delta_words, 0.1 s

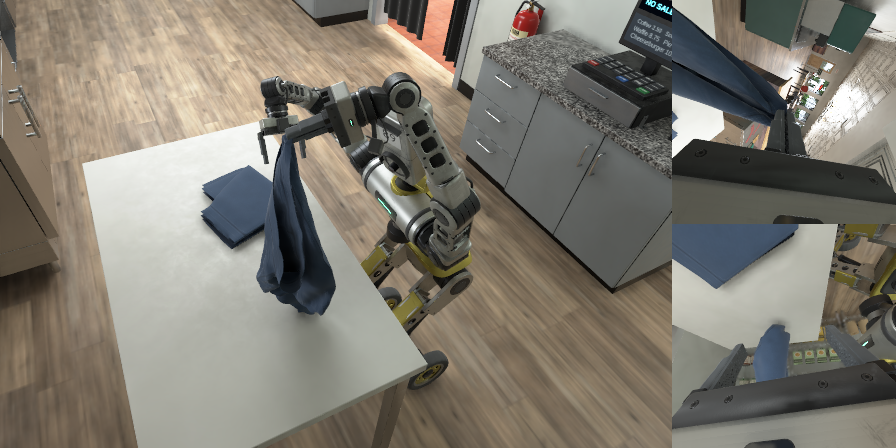R -127 891 1151, 19 77 -61, 91 11 41, 110. L -62 503 718, -93 33 -18, -29 -93 -22, 2. Base. Camera 1937, 2 72 70, 100 -3 0

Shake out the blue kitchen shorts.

R right 0 L right 2 up 1 away 2 tipnear 2 cw 3 tipleft 1 close 2 B500500500
